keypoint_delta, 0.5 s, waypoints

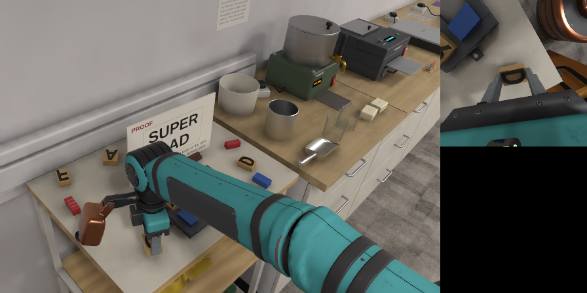R -79 716 554, 0 100 0, 38 0 -93, 50. Camera 759, 7 61 79, 99 -11 0

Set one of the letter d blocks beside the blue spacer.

R572463585488499482512500520
